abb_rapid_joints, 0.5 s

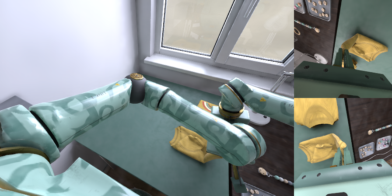R joints 91 27 -96 95 -143 119 29, 486 -162 155, -1 -28 -96, 0 -96 28, 7. L joints 83 -6 -95 97 79 -93 138, 392 -162 155, 33 -27 -91, -1 96 -29, 7. Torso joints 313. Base. Camera 148 34 598, 61 29 -73, 43 -90 0
T_ROB_R: MoveAbsJ [90.9,27.2,-96.1,95.4,-143.2,119.4,28.9], vmax, fine, tool0;
T_ROB_R: g_MoveTo 7.0;
T_ROB_L: MoveAbsJ [83.0,-5.9,-95.2,97.5,79.4,-93.2,138.4], vmax, fine, tool0;
T_ROB_L: g_MoveTo 7.0;
Set_torso [312.7];
Set_base [0.0,0.0,0.0];

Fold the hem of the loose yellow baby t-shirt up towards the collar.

T_ROB_R: MoveAbsJ [90.2,20.0,-96.0,90.5,-143.1,119.7,31.0], vmax, fine, tool0;
T_ROB_R: g_MoveTo 7.8;
T_ROB_L: MoveAbsJ [83.0,1.8,-96.1,105.9,78.4,-93.3,139.6], vmax, fine, tool0;
T_ROB_L: g_MoveTo 7.2;
Set_base [0.0,-0.1,0.0];
